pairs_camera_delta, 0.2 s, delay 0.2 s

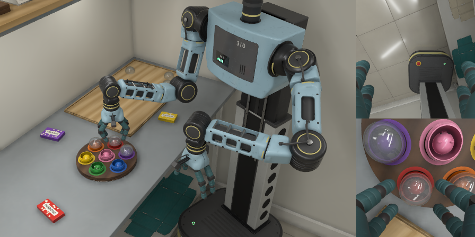R -249 66 1560, -2 81 59, -98 11 -18, 49, tips 19 -33 131, 19 33 131, -19 32 131, -19 -32 131. L 52 198 1276, -2 80 60, -64 -47 61, 112, tips 19 66 131, 19 -66 131, -19 -66 131, -19 66 131. Base. Camera 1051, 2 -80 -59

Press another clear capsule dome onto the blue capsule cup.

R: position x=+3 y=-39 z=+29 rotation rx=+0.1 ry=+0.1 rz=-0.1 grip=+1 thumb thumb_x=+0 thumb_y=+0 thumb_z=+0 index index_x=+0 index_y=+0 index_z=+0 middle middle_x=+0 middle_y=+0 middle_z=+0 ring ring_x=+0 ring_y=+0 ring_z=+0 | L: position x=+0 y=+0 z=+0 | base forward=+0 left=+0 turn_left=+0.0
